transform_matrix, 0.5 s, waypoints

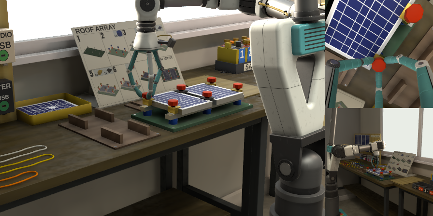R 586 -1 69, 0 0 -100, -4 100 0, 25, tips 0 -19 199, 16 10 199, -16 10 199. Base. Camera -685 1087 525, 71 -64 -29, -67 -74 0
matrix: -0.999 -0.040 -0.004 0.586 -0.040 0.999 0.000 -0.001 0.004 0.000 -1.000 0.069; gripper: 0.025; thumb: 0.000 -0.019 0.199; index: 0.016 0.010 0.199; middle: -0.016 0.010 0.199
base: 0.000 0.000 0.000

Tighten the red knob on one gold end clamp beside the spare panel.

matrix: -0.948 0.318 -0.002 0.586 0.318 0.948 0.001 -0.001 0.003 0.000 -1.000 0.071; gripper: 0.032; thumb: 0.000 -0.023 0.199; index: 0.020 0.012 0.199; middle: -0.020 0.012 0.200
